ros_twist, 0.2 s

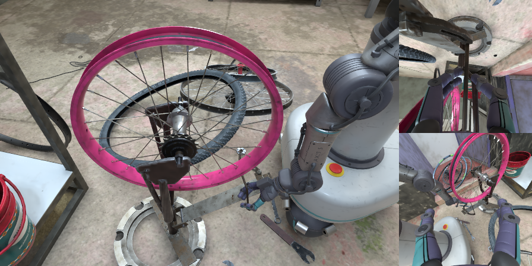R 301 -89 675, 18 87 -47, 93 -31 -22, 83, tips 0 -50 96, 8 49 97, -8 49 97. L 308 238 267, 70 7 -71, -10 100 0, 12, tips 0 13 96, 8 -9 97, -8 -9 97. Camera 360 595 877, 11 -68 -73, -99 -15 -1

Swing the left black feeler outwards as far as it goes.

right_twist: {linear: {x: 0.000, y: 0.000, z: 0.000}, angular: {x: 0.00, y: 0.00, z: 0.00}}
right_gripper: {position: 0.083}
right_thumb: {thumb_x: 0.000, thumb_y: 0.000, thumb_z: 0.000}
right_index: {index_x: 0.000, index_y: 0.000, index_z: 0.000}
right_middle: {middle_x: 0.000, middle_y: 0.000, middle_z: 0.000}
left_twist: {linear: {x: 0.007, y: 0.002, z: -0.004}, angular: {x: 0.00, y: 0.00, z: 0.00}}
left_gripper: {position: 0.001}
left_thumb: {thumb_x: 0.000, thumb_y: -0.024, thumb_z: 0.000}
left_index: {index_x: 0.000, index_y: 0.017, index_z: 0.000}
left_middle: {middle_x: 0.000, middle_y: 0.017, middle_z: 0.000}
